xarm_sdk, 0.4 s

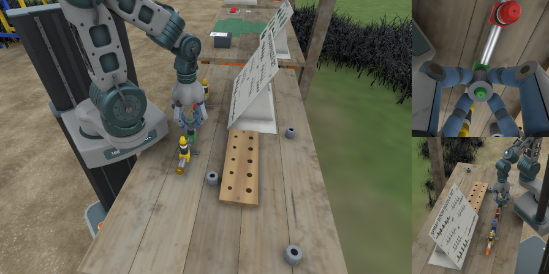R 219 243 101, 0 0 -100, 96 28 0, 37, tips 0 -28 157, 28 0 157, 0 27 157, -28 0 157. Base. Camera 776 -108 588, -61 46 -65, 61 79 -2
arm.set_servo_cartesian([218.8, 243.2, 100.6, -179.9, 0.1, 106.1])
arm.set_gripper_position(193)
arm.move_thumb(0.0, -28.3, 157.3)
arm.move_index(27.6, 0.0, 156.5)
arm.move_middle(0.0, 27.2, 156.5)
arm.move_ring(-28.2, 0.0, 157.5)
base.move(0.0, 0.0, 0.0)

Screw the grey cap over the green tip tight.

arm.set_servo_cartesian([218.8, 243.1, 100.6, -179.8, 0.1, 157.6])
arm.set_gripper_position(210)
arm.move_thumb(0.0, -28.6, 157.3)
arm.move_index(28.6, 0.0, 157.5)
arm.move_middle(0.0, 29.2, 157.5)
arm.move_ring(-29.2, 0.0, 157.5)
base.move(0.1, 0.0, 0.0)
